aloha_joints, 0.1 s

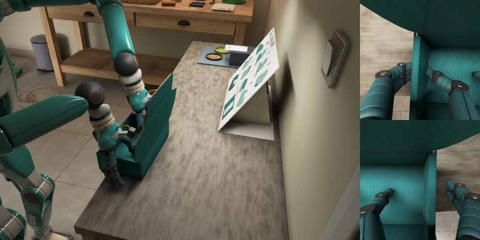R joints 68 23 -55 78 -137 86 -30, 562 -38 819, 32 -2 -95, -1 -100 1, 108, tips 0 -65 145, 12 60 147, -12 61 146. L joints 100 44 -111 84 -97 47 -26, 575 152 826, 31 1 -95, -6 -100 -3, 18, tips 0 19 143, 12 -16 145, -12 -16 145. Torso joints 476. Base. Camera 837 -563 1383, -18 80 -57, 97 24 2
[1.746, 0.764, -1.940, 1.472, -1.700, 0.818, -0.449, 0.14, 0.000, 0.019, 0.143, 0.012, -0.016, 0.145, -0.012, -0.016, 0.145, 1.190, 0.402, -0.964, 1.355, -2.393, 1.497, -0.519, 0.86, 0.000, -0.065, 0.145, 0.012, 0.060, 0.147, -0.012, 0.061, 0.146, 0.476, 0.000, 0.000, 0.000]

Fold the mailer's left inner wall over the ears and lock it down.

[1.752, 0.756, -1.944, 1.451, -1.700, 0.838, -0.453, 0.00, 0.000, -0.002, 0.135, 0.012, 0.003, 0.137, -0.012, 0.002, 0.137, 1.201, 0.375, -1.006, 1.301, -2.412, 1.520, -0.532, 0.73, 0.000, -0.041, 0.148, 0.012, 0.060, 0.146, -0.012, 0.056, 0.147, 0.474, 0.000, 0.000, 0.000]
